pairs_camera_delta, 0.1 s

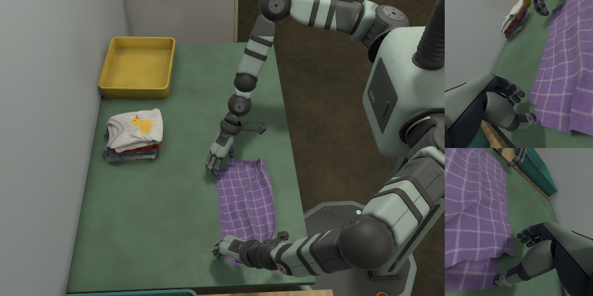R 2 49 1369, -1 62 78, -59 63 -51, 73, tips 13 -4 105, 17 82 105, 3 82 105, -11 82 102. L 22 288 1183, -10 57 82, 83 50 -24, 32, tips 13 -17 105, 18 -62 105, 3 -61 106, -11 -62 102. Base. Camera 1920, -1 -62 -79

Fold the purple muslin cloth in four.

R: position x=+0 y=+5 z=+6 rotation rx=+0.0 ry=-0.3 rz=-0.4 grip=+1 thumb thumb_x=+0 thumb_y=+0 thumb_z=+0 index index_x=+0 index_y=+0 index_z=+0 middle middle_x=+0 middle_y=+0 middle_z=+0 ring ring_x=+0 ring_y=+0 ring_z=+0 | L: position x=+0 y=+3 z=+4 grip=+1 thumb thumb_x=+0 thumb_y=-1 thumb_z=+0 index index_x=+0 index_y=+0 index_z=+0 middle middle_x=+0 middle_y=+1 middle_z=+0 ring ring_x=+0 ring_y=+0 ring_z=+0
